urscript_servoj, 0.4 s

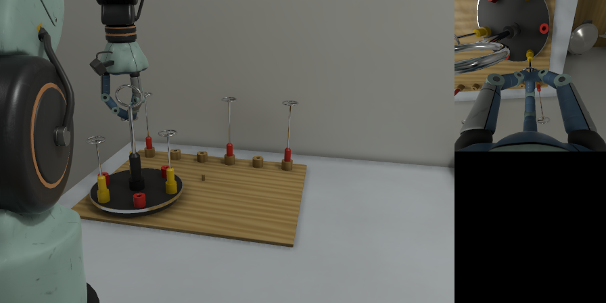R joints -16 28 92 -3 52 -39, 502 147 166, 1 1 -100, 56 83 1, 0, tips 0 -9 144, 7 3 142, -6 3 142. Torso joints 272. Base. Camera -269 -257 423, 90 22 -38, 24 -97 -1
servoj([-0.2792, 0.4884, 1.6078, -0.0440, 0.8994, -0.6779])
rq_move(255)
set_thumb([0.000, -0.009, 0.144])
set_index([0.007, 0.003, 0.142])
set_middle([-0.006, 0.003, 0.142])
set_torso([0.272])
set_base([0.000, 0.000, 0.0000])

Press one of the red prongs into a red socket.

servoj([-0.2774, 0.5025, 1.4794, -0.0411, 1.0155, -0.6523])
rq_move(196)
set_thumb([0.000, -0.028, 0.146])
set_index([0.024, 0.014, 0.147])
set_middle([-0.024, 0.014, 0.147])
